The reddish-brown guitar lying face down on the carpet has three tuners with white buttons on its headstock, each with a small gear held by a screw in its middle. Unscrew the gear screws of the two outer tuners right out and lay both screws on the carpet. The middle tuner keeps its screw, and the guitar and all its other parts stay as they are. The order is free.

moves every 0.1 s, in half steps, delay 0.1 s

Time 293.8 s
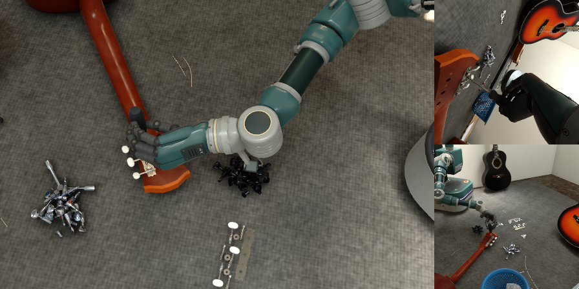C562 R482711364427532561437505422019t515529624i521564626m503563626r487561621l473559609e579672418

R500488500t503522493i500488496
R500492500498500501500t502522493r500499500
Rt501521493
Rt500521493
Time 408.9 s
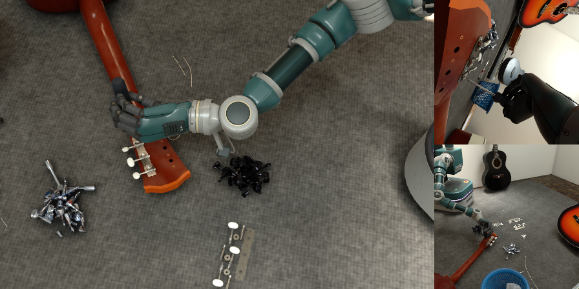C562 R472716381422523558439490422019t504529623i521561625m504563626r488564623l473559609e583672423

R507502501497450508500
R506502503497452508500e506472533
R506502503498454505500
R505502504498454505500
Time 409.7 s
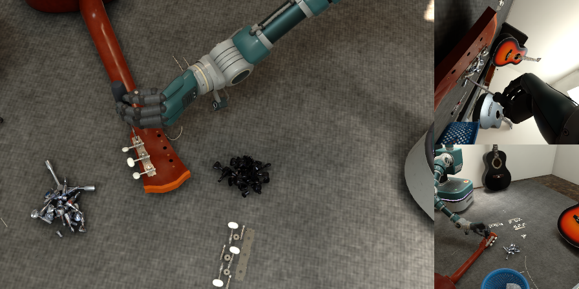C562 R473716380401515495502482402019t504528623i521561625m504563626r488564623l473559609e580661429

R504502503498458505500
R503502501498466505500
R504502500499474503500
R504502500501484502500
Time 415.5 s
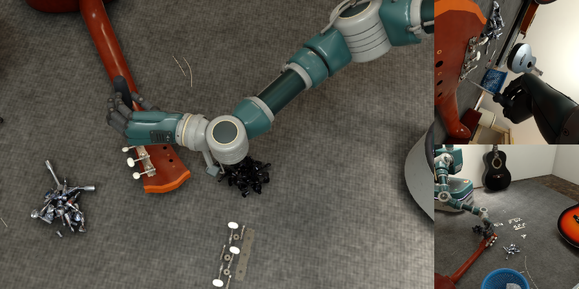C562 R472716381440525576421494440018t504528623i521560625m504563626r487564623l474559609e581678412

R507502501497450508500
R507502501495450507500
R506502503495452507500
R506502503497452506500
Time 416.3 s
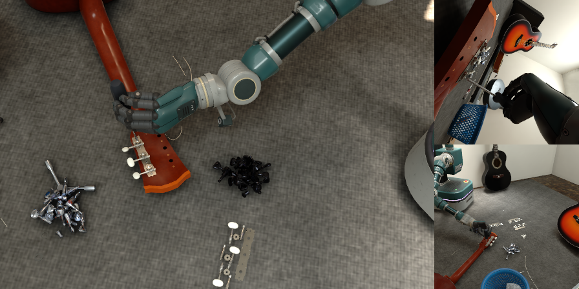C562 R473716380404518521476484404019t504528623i521560625m504563626r487564623l474559609e584665431

R505500504497450508500l500501500
R505500504497450508500
R505500502498454505500
R505500502498458505500l498501500
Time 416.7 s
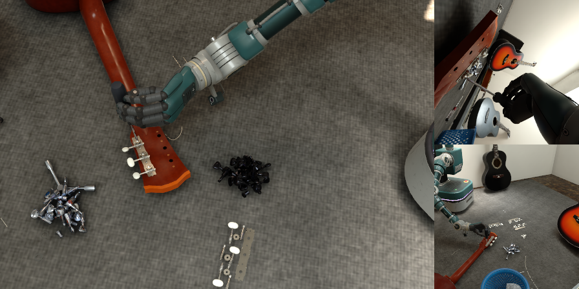C562 R473716380402513487511482402019t504528623i521561625m504563626r487564623l474559609e578661428

R504500503497466504500
R503500501499474503500
R502500499501486502500
R502500499
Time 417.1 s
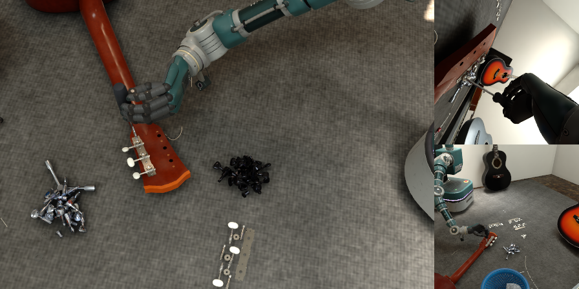C562 R474716379407510465533482407019t504528623i521561625m504563626r487564623l473560609e575664419

hold
hold
R501494502
R501488502501504502500
R499486503502516499500
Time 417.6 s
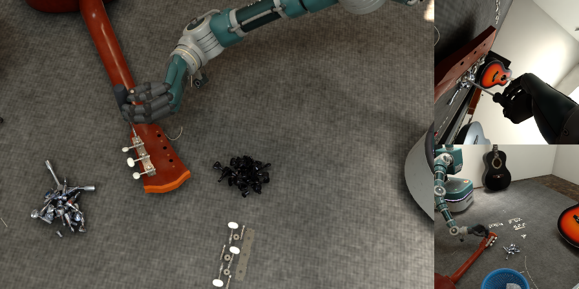C562 R474715379407511465533482407019t504528623i521560625m504563626r487564623l473560609e575663421

R497488499503530496500
R498490496502544495500
R499496494503552494500
R500498496504556491500e535516527
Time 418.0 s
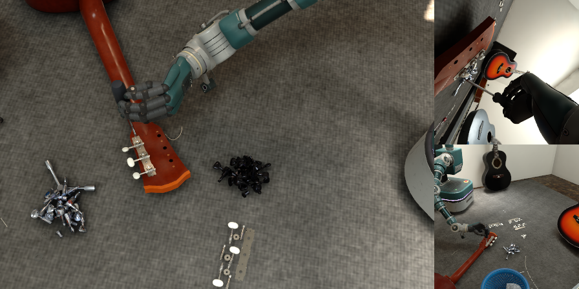C562 R473714380402514488510483402019t504528623i521560625m504563626r487564623l473560609e580660431

R500498496504550491500
R500500496503542492500
R501500497503540494500
R499498498504540495500
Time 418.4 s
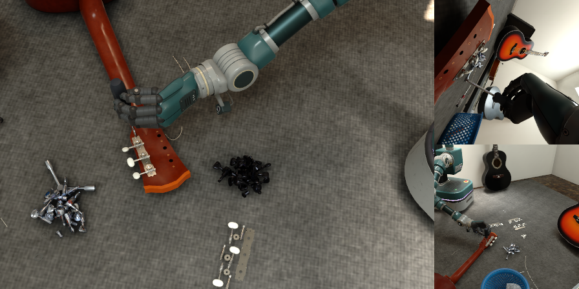C562 R472714380404520521475485404019t504528623i521560625m504563626r487564623l473560609e587669431

R498498496503542494500
R496498497505552493500
R496498497506564490500
R495500498507574487500
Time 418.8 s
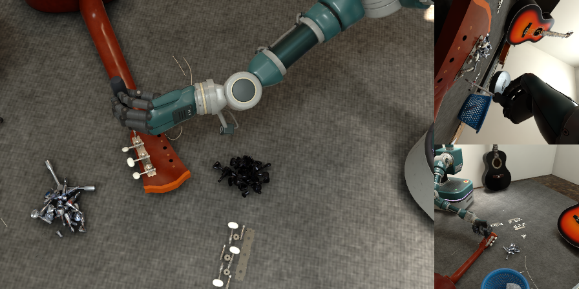C562 R472714381418523552444490418019t504528623i521560625m504563626r487564623l473560609e585676422

R495500498506582486500
R494498497507582487500
R495496496507574487500
R496496497506566490500
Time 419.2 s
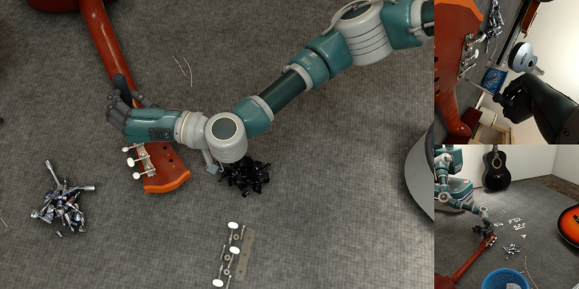C562 R472715382461526588408500460019t504528623i521560625m504563626r487564623l473560609e577682393

R497496499505554493500
R497498499504542495500
R501496502504524498500t506523493
hold
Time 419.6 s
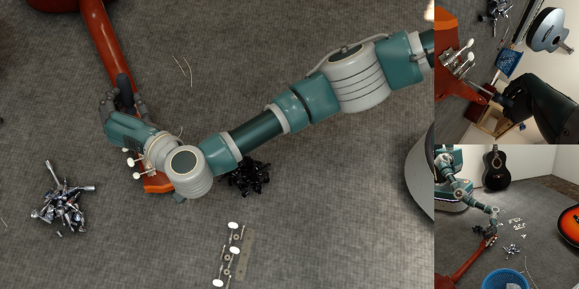C562 R473715382496526597400506494018t504528623i521560625m504563626r487564623l473560609e569673370

R501496502501502502500
hold
R500496500
hold
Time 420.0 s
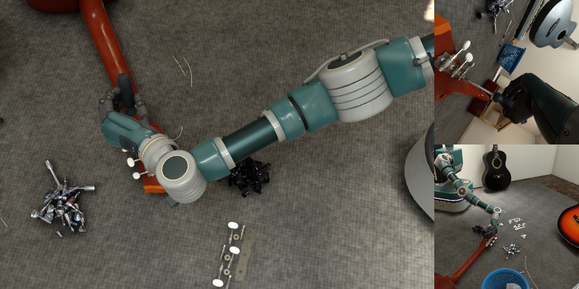C562 R473715382498525597400506496019t504528623i521561625m504563626r487564623l473560609e569672369

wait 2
R498498501
hold
R501500497
hold
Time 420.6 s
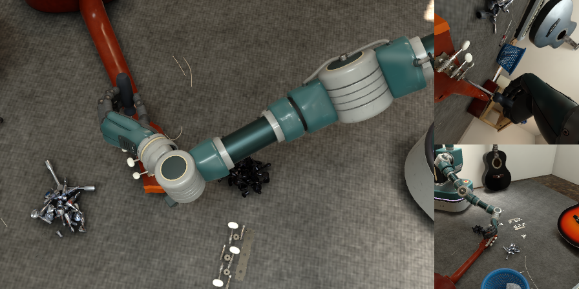C562 R472715383498525597400506496019t504528623i521561625m504563626r487564623l473560609e569671368

R502500499
hold
R502502499
R502502499
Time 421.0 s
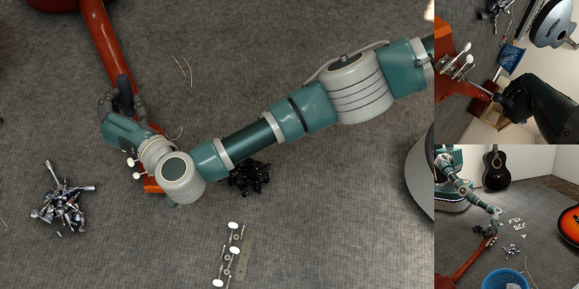C562 R472716382498525597400506496019t504528623i521561625m504563626r487564623l473560609e569671367

R502504499
hold
hold
R504502498
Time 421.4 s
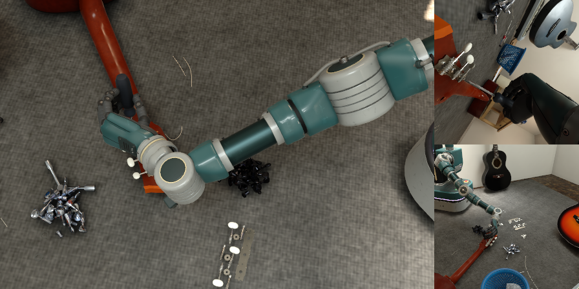C562 R472716382498525597400505496018t503529623i521560625m504563626r487565623l472560609e569670366

hold
R504502498500500500500
hold
R504502498
hold
